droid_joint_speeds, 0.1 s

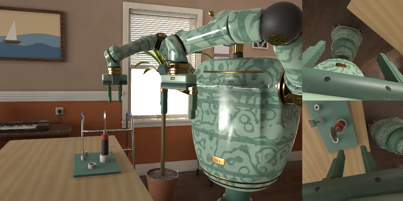R joints 22 134 -27 118 151 -83 143, 287 -483 311, -2 0 -100, -91 42 2, 34. L joints 124 10 -97 105 148 -99 121, 348 -18 316, 0 0 -100, 0 -100 0, 110. Torso joints 382. Base. Camera 914 530 432, -64 -76 -10, -77 64 2

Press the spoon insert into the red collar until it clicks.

[0.10, -0.01, 0.04, 0.11, 0.00, -0.08, 0.15, 0.69, 0.01, 0.03, 0.00, 0.03, 0.00, 0.00, 0.00, 0.00, -0.002, 0.000, 0.000, 0.00]
